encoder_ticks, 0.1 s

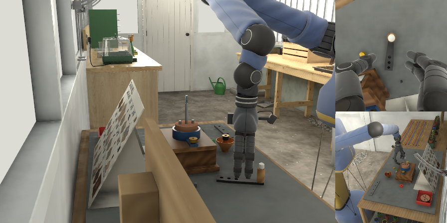R joints 112 8 -115 103 -64 17 126, 687 108 74, 0 0 -100, 52 85 0, 78, tips 0 -51 176, 15 50 178, -15 50 178. Torso joints 593. Base. Camera 1203 888 487, -33 -91 -27, -94 34 -1
3327,2141,743,3225,1315,2238,3480,78,0,-51,176,15,50,178,-15,50,178,593,0,0,2048

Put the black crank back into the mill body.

3324,2141,742,3224,1315,2235,3480,70,0,-46,173,15,45,175,-15,45,176,593,0,0,2048
